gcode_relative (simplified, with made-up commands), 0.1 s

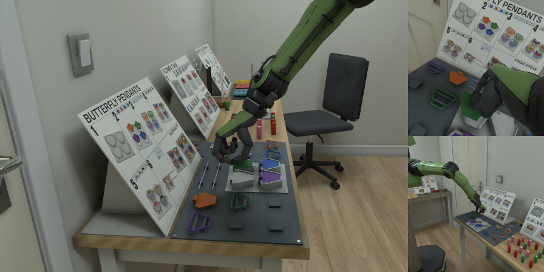R 387 -537 66, 0 24 -97, 98 -21 -5, 0, tips 18 39 106, 19 58 108, 6 45 66, -10 42 58. Base. Camera 497 256 421, -5 -94 -32, -100 7 -6

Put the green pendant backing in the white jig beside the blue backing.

G91 G1 X-3.6 Y-20.3 Z8.7 A0.5 B-0.3 C0.5 S0.0
